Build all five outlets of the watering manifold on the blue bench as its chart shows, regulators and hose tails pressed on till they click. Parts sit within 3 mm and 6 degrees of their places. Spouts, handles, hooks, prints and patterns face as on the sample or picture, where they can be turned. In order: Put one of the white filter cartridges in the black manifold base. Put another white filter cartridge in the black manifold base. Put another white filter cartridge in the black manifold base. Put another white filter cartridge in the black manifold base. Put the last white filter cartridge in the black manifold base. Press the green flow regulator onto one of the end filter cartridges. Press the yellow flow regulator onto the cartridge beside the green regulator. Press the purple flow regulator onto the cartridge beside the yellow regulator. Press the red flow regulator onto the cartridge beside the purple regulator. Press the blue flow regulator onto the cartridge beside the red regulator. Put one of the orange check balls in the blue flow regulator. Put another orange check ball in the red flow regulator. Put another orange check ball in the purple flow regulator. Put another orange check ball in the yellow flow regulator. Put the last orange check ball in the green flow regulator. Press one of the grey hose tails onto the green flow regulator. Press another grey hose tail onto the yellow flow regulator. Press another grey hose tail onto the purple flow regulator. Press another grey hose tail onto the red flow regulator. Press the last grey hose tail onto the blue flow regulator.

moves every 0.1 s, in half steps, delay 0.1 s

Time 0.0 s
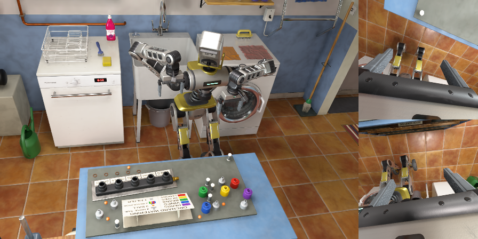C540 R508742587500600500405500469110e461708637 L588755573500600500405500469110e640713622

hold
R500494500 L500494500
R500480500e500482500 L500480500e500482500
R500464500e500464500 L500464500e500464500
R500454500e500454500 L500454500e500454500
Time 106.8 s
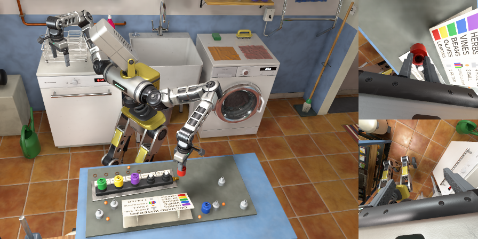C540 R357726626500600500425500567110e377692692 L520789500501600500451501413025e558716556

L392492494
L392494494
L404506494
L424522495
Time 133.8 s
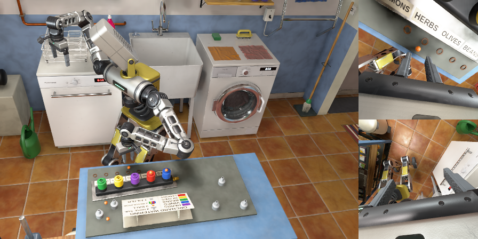C540 R357726626500600500425500567110e377692692 L458809525500600500414500449032e528768513

L502548500
L502558500
L500554500
L500542500
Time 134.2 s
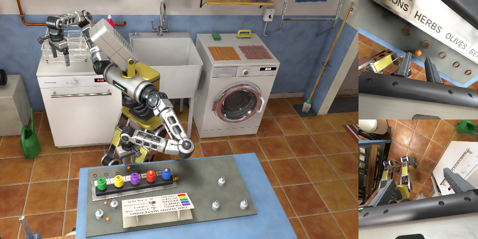C540 R357726626500600500425500567110e377692692 L458819525500600500414500449032e529771515

L500526500
L500512500
hold
hold
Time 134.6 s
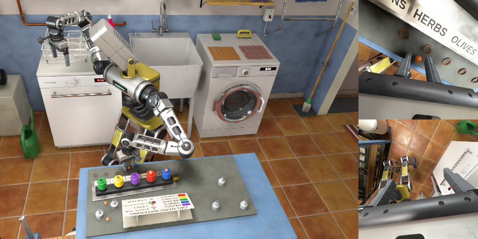C540 R357726626500600500425500567110e377692692 L458824525500600500414500449032e530771516

L500500500500500500479
hold
hold
hold
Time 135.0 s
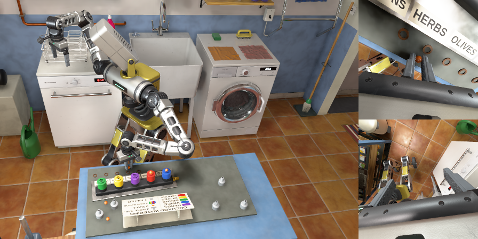C540 R357726626500600500425500567110e377692692 L458824525500600500414500449015e530771516

L500494500
L501470496500500500495
L506444487500500500504
L515430463
L523424440
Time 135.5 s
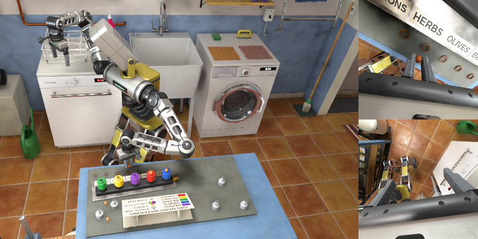C540 R357726626500600500425500567110e377692692 L459815523499600500414499449015e531766515

L527424425
L529428421
L531432421
L531442421
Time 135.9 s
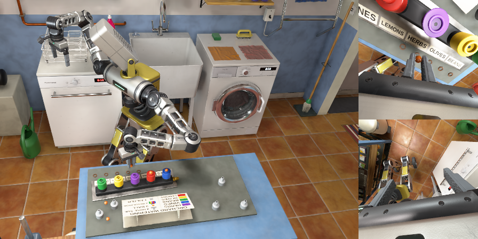C540 R357726626500600500425500567110e377692692 L465799507499600500414500449015e536755515

L525476434
L519510451
L510516474
L503506491
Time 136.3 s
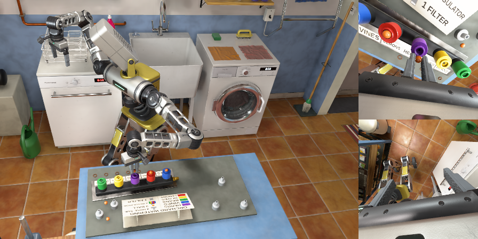C540 R357726626500600500425500567110e377692692 L469795494500600500414500449015e537753516

L500502500
hold
hold
L498508502
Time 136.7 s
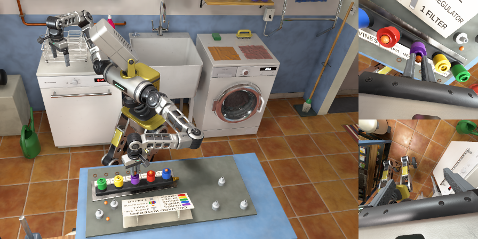C540 R357726626500600500425500567110e377692692 L470796494500600500414500449015e537753516

L498514502
L500514500
L500510500
L500506500
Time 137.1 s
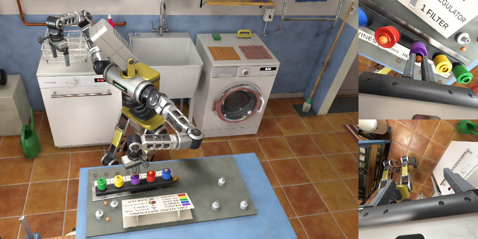C540 R357726626500600500425500567110e377692692 L469798494500600500414500449015e538753516

hold
hold
L500500500500500500517
hold
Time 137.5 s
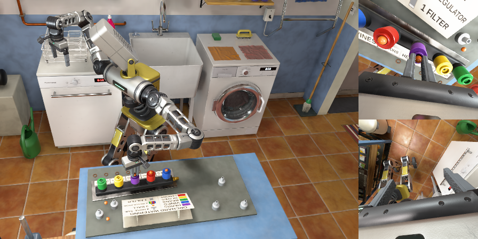C540 R357726626500600500425500567110e377692692 L469799494500600500414500449017e538753516

hold
hold
L498496498
L489476492
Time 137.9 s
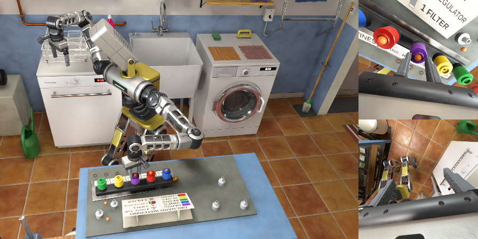C540 R357726626500600500425500567110e377692692 L469799494500600500414500449032e537753516

L475458479
L450472461e432536462
L425496442e408530453
L413514434e404514456
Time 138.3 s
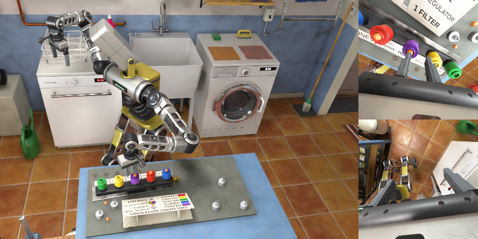C540 R357726626500600500425500567110e377692692 L461793488500600500414500449032e524760509

L413526434e408506463
L418538435
L424548438
L445556456
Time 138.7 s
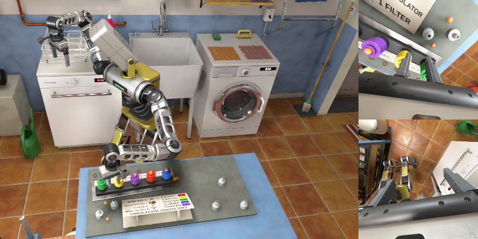C540 R357726626500600500425500567110e377692692 L443799474500600501414500449032e504762502

L468558472
L486540488
hold
L500502500
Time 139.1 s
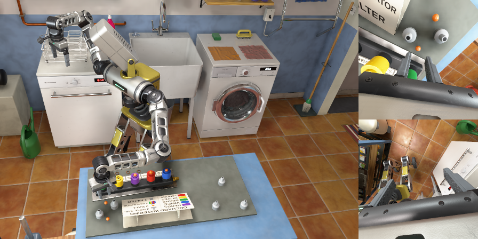C540 R357726626500600500425500567110e377692692 L436809469500600500414500449032e499765503

hold
L502504500
L502524500
L502546500
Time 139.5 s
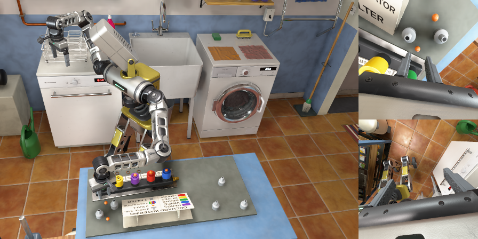C540 R357726626500600500425500567110e377692692 L437809469499600500414499449032e500766503

L500558502
L500556502
L502542500
L502526500
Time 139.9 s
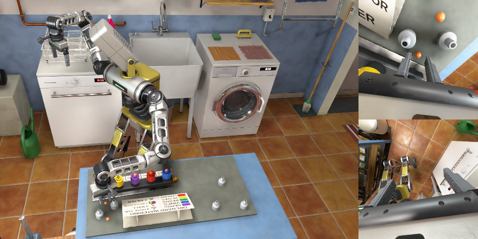C540 R357726626500600500425500567110e377692692 L437821469500600500414500449032e500770504

L500512500
hold
hold
L500500500500500500479
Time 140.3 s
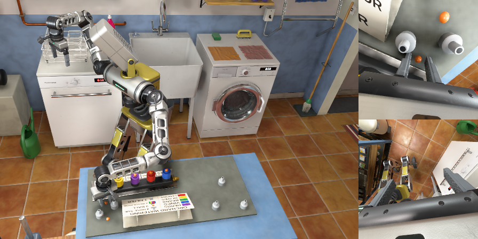C540 R357726626500600500425500567110e377692692 L437824469500600500414500449032e500770504

hold
hold
hold
L500496500
L500472500500500500495
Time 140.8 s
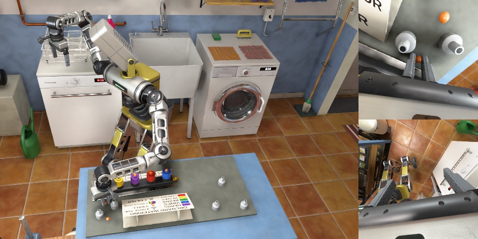C540 R357726626500600500425500567110e377692692 L437824469500600500414500449015e500770504

L500446502500500500504
L505422507
L511412517
L521410531
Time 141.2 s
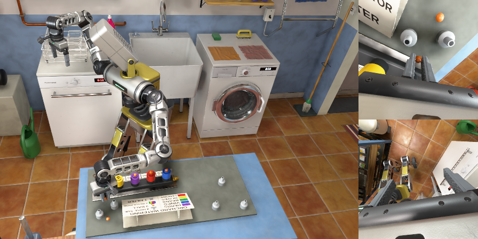C540 R357726626500600500425500567110e377692692 L438811470499600500414499449015e502765503

L529420546
L539438561e553466504
L545458570
L541488561
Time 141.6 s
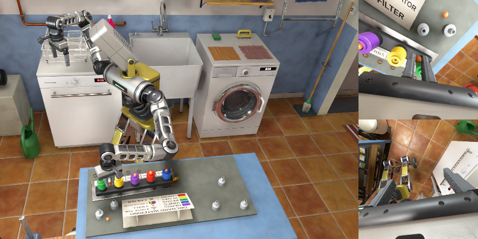C540 R357726626500600500425500567110e377692692 L445795481500600499414499449015e513758504

L529512546
L516516526
hold
L500502500
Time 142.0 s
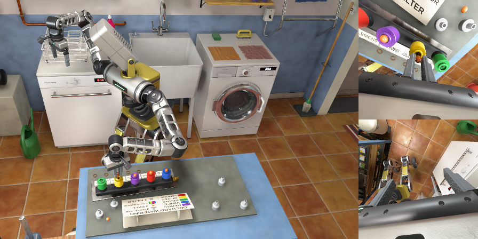C540 R357726626500600500425500567110e377692692 L450796489500600500414500449015e519758506

hold
hold
hold
L500508500
L500514500
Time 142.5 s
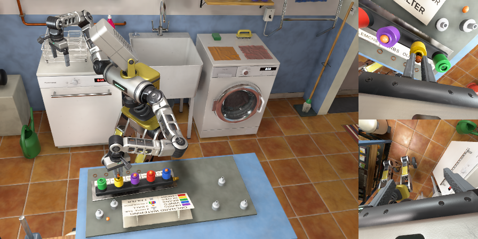C540 R357726626500600500425500567110e377692692 L450796489500600500414500449015e518758506

L500514498
L500510500
L500506500
hold
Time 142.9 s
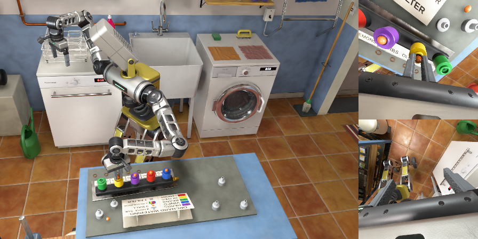C540 R357726626500600500425500567110e377692692 L450799489500600500414500449015e519759506

hold
hold
L500500500500500500517
hold
hold
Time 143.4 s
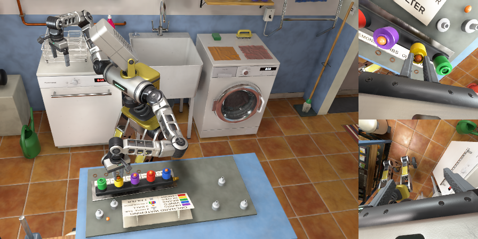C540 R357726626500600500425500567110e377692692 L450799489500600500414500449032e519759506

hold
L499488494
L497466480
L491466455
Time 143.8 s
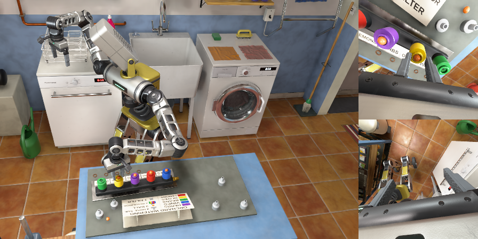C540 R357726626500600500425500567110e377692692 L450795487500600500414500449032e518758505

L484488421
L481514402
L482528395
L483536397
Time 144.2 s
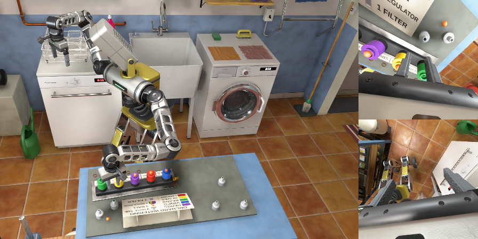C540 R357726626500600500425500567110e377692692 L446797468500600501414500449032e507758502

L481540398
L483546412
L488550435
L494540460
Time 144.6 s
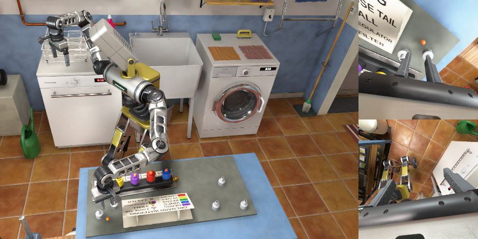C540 R357726626500600500425500567110e377692692 L443806449500600501414500449032e493759501

L497520482
L499506496
hold
hold
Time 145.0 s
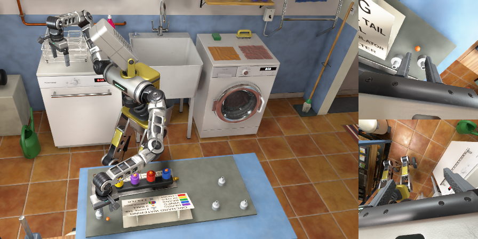C540 R357726626500600500425500567110e377692692 L442809447500600500414500449032e491759501

L500524500
L502548500
L502560502
L502556500
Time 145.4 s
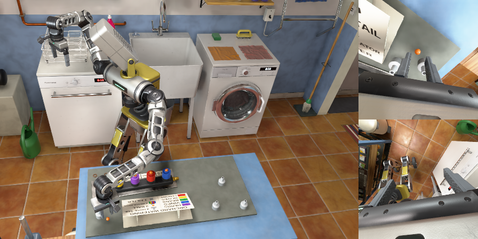C540 R357726626500600500425500567110e377692692 L443817447500600500414500449032e491762501

L500542500
L500526500
L500512500
hold
